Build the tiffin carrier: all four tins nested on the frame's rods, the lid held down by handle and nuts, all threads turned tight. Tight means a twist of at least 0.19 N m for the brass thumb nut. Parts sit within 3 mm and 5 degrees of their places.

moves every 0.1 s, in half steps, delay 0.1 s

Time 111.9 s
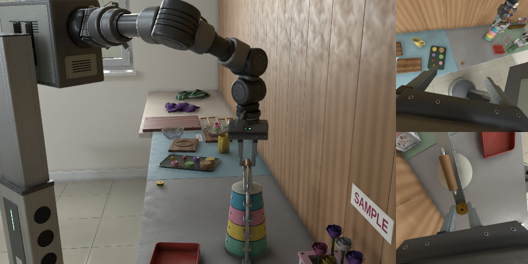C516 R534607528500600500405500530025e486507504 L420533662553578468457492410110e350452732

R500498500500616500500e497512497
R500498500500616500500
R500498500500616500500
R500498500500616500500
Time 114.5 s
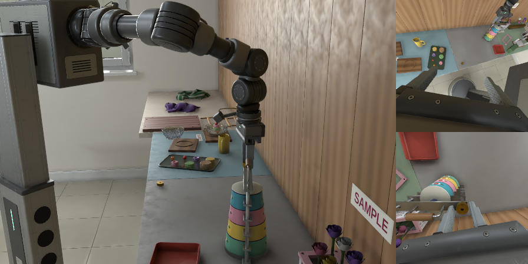C516 R534607528500600500468500595035e486508503 L420533663553578468457492410110e350452732

R500498500500384500500
R498500501500384500500
R498500501500384500500
R500500500500384500500e503498501
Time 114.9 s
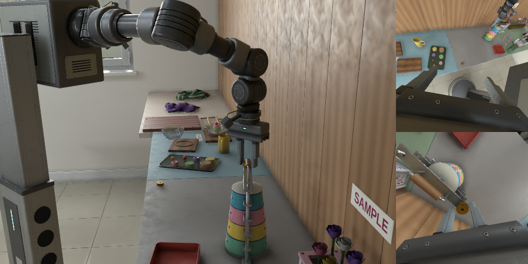C516 R534607528500600500410500544035e487507504 L420533663553578468457492410110e350452732

R500500500500384500500
R500500500500384500500
R500500500500384500500
R500498500500384500500
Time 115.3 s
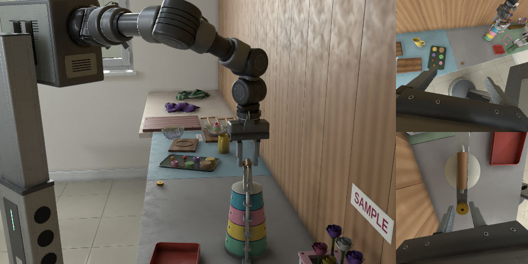C516 R534607528500600500406500467035e487506504 L420533663553578468457492410110e350452732

R500498500500386500500e500498500
R498498501500384500500
R498500501500384500500
R499500498500382500500
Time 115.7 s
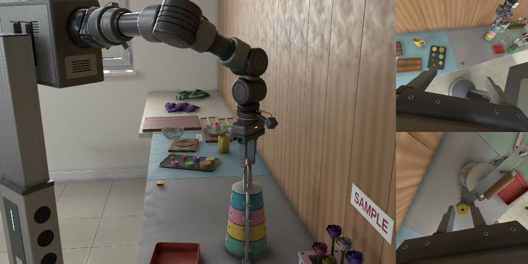C516 R534607528500600500456500410035e488505505 L420533663553578468457492410110e350452732

R500500500502384499500
R500500500502384499500
R500498500500384500500e500496500
R500498500500384500500
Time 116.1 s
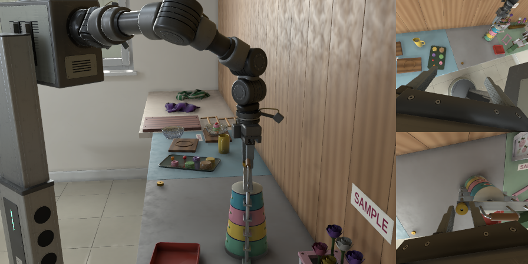C516 R534607528500600500533500406035e488503505 L420533663553578468457492410110e350452732

R500500500500384500500
R498500501500384500500
R498500501500384500500e500498500
R500500500500384500500
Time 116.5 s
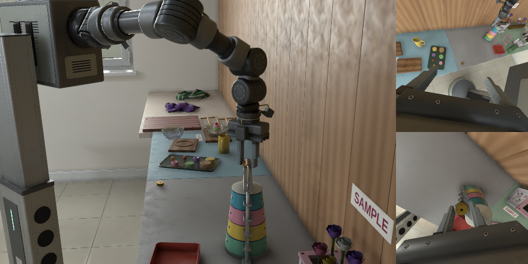C516 R534607528500600500590500456035e488503506 L420533663553578468457492410110e350452732

R500500500500384500500
R500500500500384500500
R501498502500392500500
R500498500500428500500
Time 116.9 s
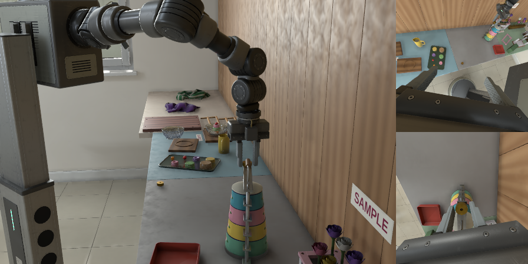C516 R534607528500600500595500532035e489501506 L420533663553578468457492410110e350452732

R500500500500468500500
R498500501
R498500501500500500465
hold
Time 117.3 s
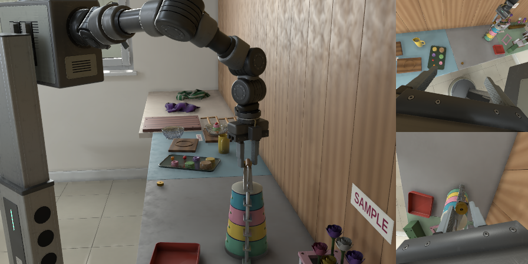C516 R534607528500600500589500545032e489501506 L420533663553578468457492410110e350452732

hold
hold
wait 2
R500500500500544500500e495510493
R500500500500588500500
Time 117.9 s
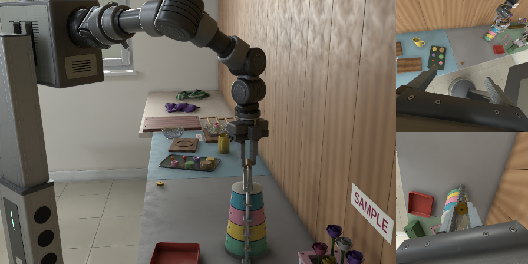C516 R534607528500600500593500537026e489502506 L420533663553578468457492410110e350452732

R500500500500614500500
R500500500500616500500
R500500500500616500500
R500500500500616500500
